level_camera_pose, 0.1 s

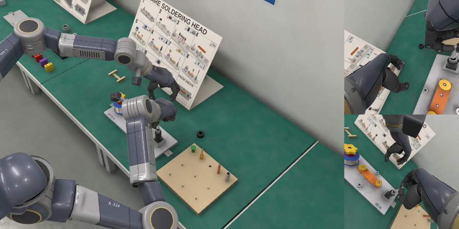R -46 977 840, 2 100 8, 53 -8 84, 0, tips 18 37 106, 19 52 108, 6 45 63, -10 43 56, -22 42 51. L -37 1000 979, 0 100 0, -99 0 -11, 48, tips 15 -15 124, 24 -78 125, 6 -78 125, -10 -40 66, -21 -39 60. Base. Camera 1097, 0 74 67, 100 0 0
R489744460502600508553492584000t500500500i500500500m500500500r500500500l500500500 L491750495500600500401500489048t500500500i500500500m500500500r500500500l500500500 B500500500

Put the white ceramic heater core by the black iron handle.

R488745460502600508553492584000t501506497i501494496m500500501l501499501 L491750495500600500401500489049m499500500
